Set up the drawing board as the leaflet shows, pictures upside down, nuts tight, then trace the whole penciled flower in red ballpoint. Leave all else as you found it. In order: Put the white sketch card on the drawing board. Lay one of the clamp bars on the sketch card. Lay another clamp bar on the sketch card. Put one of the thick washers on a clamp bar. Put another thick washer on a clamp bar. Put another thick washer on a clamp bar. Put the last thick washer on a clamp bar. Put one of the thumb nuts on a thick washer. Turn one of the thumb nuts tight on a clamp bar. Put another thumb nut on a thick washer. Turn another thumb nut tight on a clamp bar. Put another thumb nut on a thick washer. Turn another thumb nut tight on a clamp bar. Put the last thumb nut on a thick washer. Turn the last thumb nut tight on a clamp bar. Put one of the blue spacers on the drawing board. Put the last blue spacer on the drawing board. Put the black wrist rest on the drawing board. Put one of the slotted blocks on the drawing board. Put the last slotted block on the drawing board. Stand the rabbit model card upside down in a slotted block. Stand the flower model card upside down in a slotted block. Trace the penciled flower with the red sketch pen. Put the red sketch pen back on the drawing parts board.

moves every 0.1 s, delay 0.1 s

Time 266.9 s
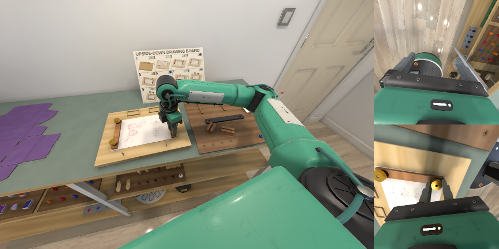C546 R482611347500600501556501417028e572574357 L346615206500600500480500598110e390568124 E477546

R500500501501559501500
R501500501501559501500
R501500501501559501500
R501500501501560500500e499501500
R501500501501560500500
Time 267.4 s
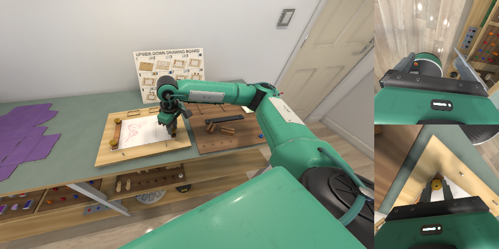C546 R482611347500600500453500412028e573573357 L346616206500600500480500598110e390568124 E477546

R501500501501559500500
R502500501501559500500
R502500501501559500500
R502500501501559500500e499501500
R502500500501558500500
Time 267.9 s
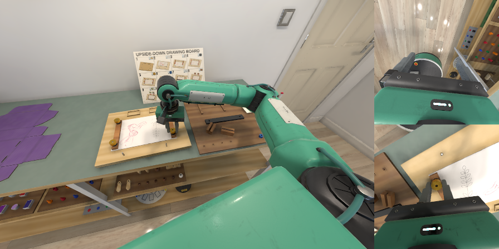C546 R482611348500600500401500512028e573574357 L346616206501600500480500598110e390568124 E477546

R502500500501551500500
R502500500501540500500
R502500500500523500500
R502500500500509500500
hold
